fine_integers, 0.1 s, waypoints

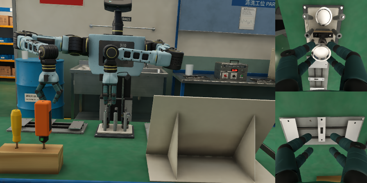R 389 -295 125, 0 0 -100, 0 100 0, 39, tips 18 -28 131, 19 27 131, -19 27 131, -19 -27 131. L 423 -10 140, -1 1 -100, 100 0 -1, 24, tips 19 20 131, 19 -20 131, -19 -20 131, -19 21 130. Base. Camera 1563 62 415, -98 4 -19, 4 100 5
38901,-29459,12541,-56,-31408,-35,3866,1850,-2758,13068,1857,2728,13078,-1857,2708,13073,-1857,-2697,13064,42281,-1037,13972,-22045,-22142,-43,2369,1885,2000,13065,1857,-1989,13075,-1857,-1993,13057,-1857,2069,13037,0,0,0

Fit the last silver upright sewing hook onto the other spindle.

38896,-29388,12559,70,-31395,-10,3924,1850,-2801,13056,1857,2798,13064,-1857,2779,13060,-1857,-2704,13058,42840,-2574,9506,-22155,-22252,-50,996,1852,1200,12802,1857,-538,12596,-1857,-645,12572,-1857,781,12639,-23,-28,-1
